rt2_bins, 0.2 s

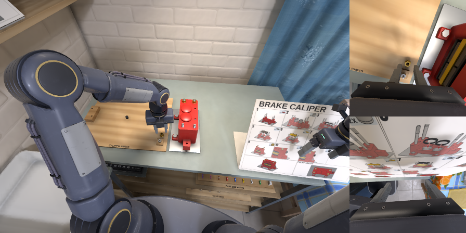R 383 -420 967, 0 1 -100, 12 -99 -1, 92. L 432 158 874, 0 0 -100, 31 -95 0, 32. Base. Head 12 50. Camera 48 15 1462, 62 13 -77, 20 -98 0

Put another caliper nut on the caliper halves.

0 128 128 128 128 128 128 42 128 128 116 128 128 133 181 128 128 128 128 128
